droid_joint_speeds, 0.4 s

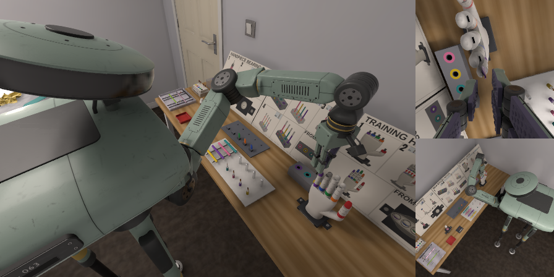R joints -25 115 72 99 61 102 31, 615 -233 230, 0 0 -100, -92 38 0, 16. Torso joints 603. Base. Camera 123 -383 723, 40 63 -67, 81 -58 -7

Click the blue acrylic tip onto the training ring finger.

[-0.40, -0.09, -0.12, 0.14, 0.03, 0.06, 0.17, 0.87, 0.000, 0.000, 0.000, 0.000]
